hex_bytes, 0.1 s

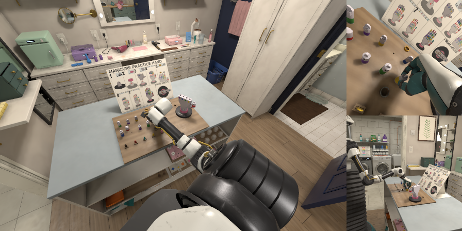R -103 633 557, 0 100 0, -47 0 88, 3, tips 16 34 123, 16 61 125, 7 43 70, -10 40 62, -21 40 56. Base. Head -48 46. Camera 677, 1 73 68, 100 -1 0

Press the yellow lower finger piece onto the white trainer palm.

7FE8007C5800800800FFF8008008008008008008018017EA8018007ED800800800800800800800800
